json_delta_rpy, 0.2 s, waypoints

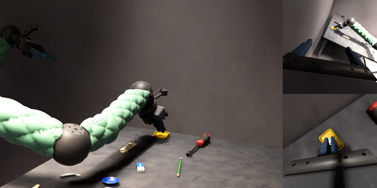R 1031 -246 32, 61 16 -78, 25 -97 0, 9. L 750 215 270, 57 -70 -42, -71 -68 17, 110. Camera -70 -1693 517, 56 81 -19, 83 -56 4

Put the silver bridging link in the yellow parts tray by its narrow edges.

{"right": {"position": {"x": -0.1, "y": -0.3, "z": -9.3}, "rotation": {"roll": -0.4, "pitch": -0.1, "yaw": 0.3}, "grip": 0.00}, "left": {"position": {"x": 0.2, "y": 0.1, "z": -0.4}, "rotation": {"roll": 0.0, "pitch": -0.1, "yaw": 0.0}}}
